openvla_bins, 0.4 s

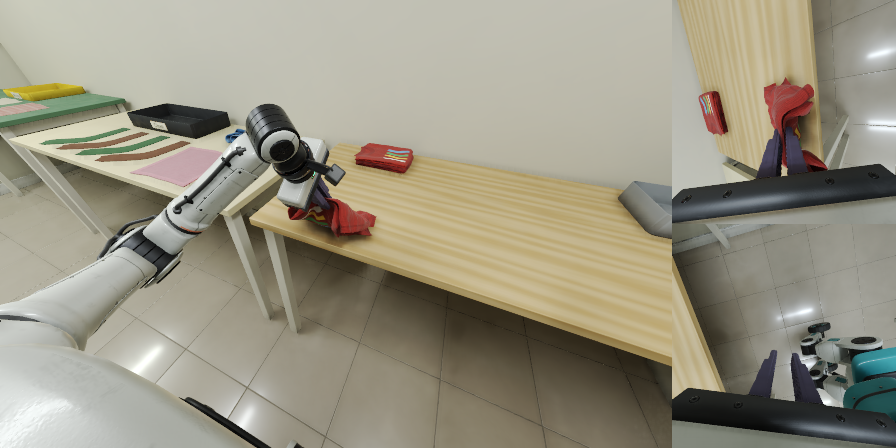R 375 226 141, 0 77 64, -73 44 -52, 26. L -26 -55 562, 24 28 93, -33 93 -19, 8. Base. Head 24 40. Camera 455, 0 -76 -64

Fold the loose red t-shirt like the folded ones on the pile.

128 128 128 128 128 128 52 131 106 119 92 118 140 10 128 128 128 128 128
